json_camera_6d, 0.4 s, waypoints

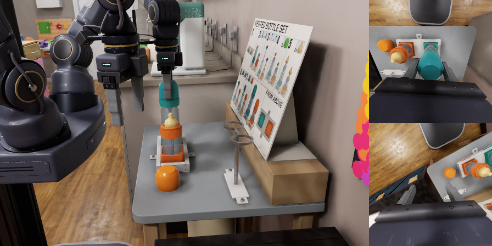R -112 -22 623, 4 93 36, 33 -35 88, 78. L -48 -94 926, 3 93 35, 2 -35 93, 59. Base. Camera 432, -3 -93 -36
{"right": {"position": [-0.112, -0.022, 0.623], "rotation": [-0.942, -0.089, 0.322, 0.332, -0.351, 0.875], "gripper": 0.078}, "left": {"position": [-0.048, -0.094, 0.926], "rotation": [-0.999, 0.020, 0.033, 0.024, -0.354, 0.935], "gripper": 0.059}, "base": [0.000, 0.000, 0.000]}

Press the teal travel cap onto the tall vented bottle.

{"right": {"position": [-0.112, -0.022, 0.623], "rotation": [-0.937, -0.092, 0.337, 0.347, -0.349, 0.871], "gripper": 0.079}, "left": {"position": [-0.047, -0.081, 0.931], "rotation": [-0.999, 0.021, 0.035, 0.025, -0.354, 0.935], "gripper": 0.049}, "base": [0.000, 0.000, 0.000]}
